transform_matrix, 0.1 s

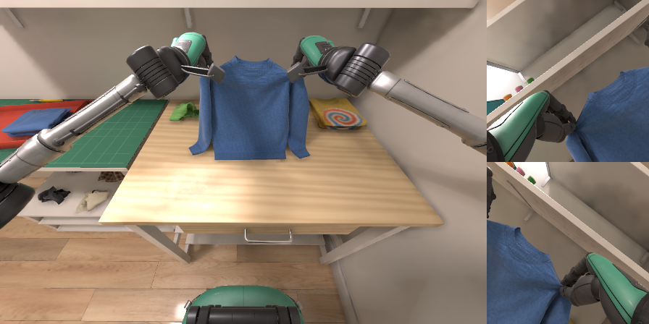R 669 -147 274, 67 11 -73, 72 13 68, 0, tips 15 37 125, 20 50 126, 5 50 126, -12 47 122, -28 49 109. L 671 100 282, 71 -13 -69, -68 12 -72, 0, tips 15 -40 124, 22 -51 126, 5 -50 125, -12 -47 122, -28 -49 109. Base. Head 0 38. Camera 169 0 453, 66 0 -75, 0 -100 0
right matrix: -0.169 0.721 0.672 0.669 0.986 0.127 0.112 -0.147 -0.004 0.681 -0.732 0.274; gripper: 0.000; thumb: 0.015 0.037 0.125; index: 0.020 0.050 0.126; middle: 0.005 0.050 0.126; ring: -0.012 0.047 0.122; little: -0.028 0.049 0.109
left matrix: -0.178 -0.682 0.709 0.671 -0.984 0.121 -0.131 0.100 0.004 -0.721 -0.693 0.282; gripper: 0.000; thumb: 0.015 -0.040 0.124; index: 0.022 -0.051 0.126; middle: 0.005 -0.050 0.125; ring: -0.012 -0.047 0.122; little: -0.028 -0.049 0.109
base: 0.000 0.000 0.000
head: 0.001 0.662

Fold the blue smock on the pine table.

right matrix: -0.195 0.706 0.681 0.675 0.981 0.145 0.130 -0.141 -0.007 0.693 -0.721 0.298; thumb: 0.019 0.070 0.109; index: 0.019 0.032 0.118; middle: 0.005 0.041 0.121; ring: -0.012 0.048 0.122; little: -0.028 0.050 0.109
left matrix: -0.186 -0.681 0.708 0.676 -0.982 0.127 -0.137 0.106 0.004 -0.721 -0.693 0.304; thumb: 0.019 -0.072 0.109; index: 0.019 -0.032 0.117; middle: 0.004 -0.042 0.120; ring: -0.012 -0.048 0.122
